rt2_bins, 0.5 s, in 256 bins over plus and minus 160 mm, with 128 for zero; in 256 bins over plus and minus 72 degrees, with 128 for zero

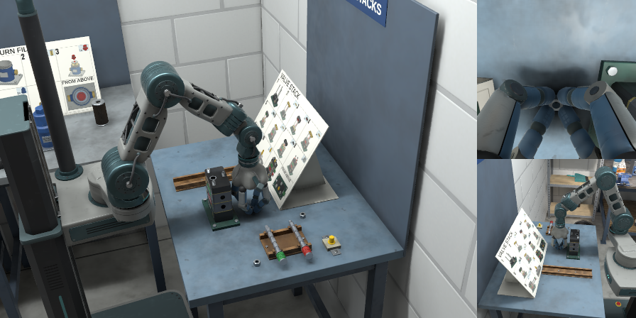R 440 -163 18, 0 0 -100, -68 73 0, 14, tips 0 -16 157, 15 0 157, 0 17 157, -17 0 157. Base. Camera 3 -1466 1080, 25 80 -54, 94 -33 -5

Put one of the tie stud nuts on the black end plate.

0 130 167 182 128 128 140 254 128 130 127 125 128 127 128 126 126 131 128 127 128 128 128
